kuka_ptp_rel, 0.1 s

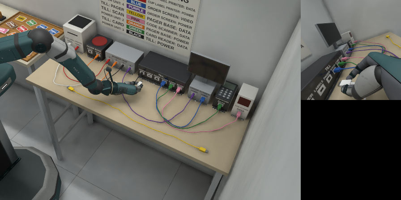R joints -43 70 82 -45 74, 585 540 908, 12 91 -41, 99 -12 3, 4, tips 15 33 124, 16 59 126, 7 45 64. Torso joints 712. Base. Camera 1093 -472 2039, -27 62 -74, 89 46 6

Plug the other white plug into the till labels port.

PTP_REL {A1 -0.57, A2 1.59, A3 -3.57, A4 2.34, A5 -0.50}
GRIP(0.0)
